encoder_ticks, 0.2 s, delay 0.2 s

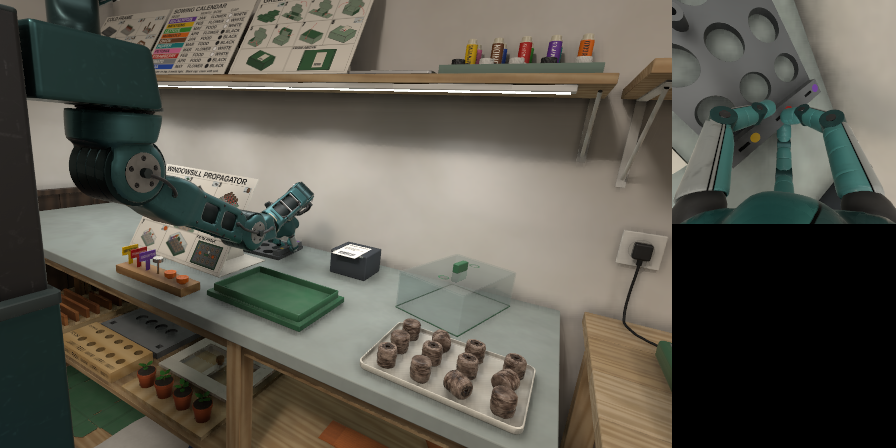R joints -5 56 52 43 -95 53, 736 161 34, 59 22 -78, 55 -81 19, 12, tips 0 -20 152, 4 2 145, -16 9 151. Torso joints 543. Base. Camera -264 -598 421, 84 49 -24, 52 -85 7
1986,2689,2644,2533,972,2653,12,0,-20,152,4,2,145,-16,9,151,543,0,0,2048

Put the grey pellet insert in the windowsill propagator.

2059,2687,2648,2552,921,2607,0,0,-9,147,4,2,146,-4,2,145,543,0,0,2048
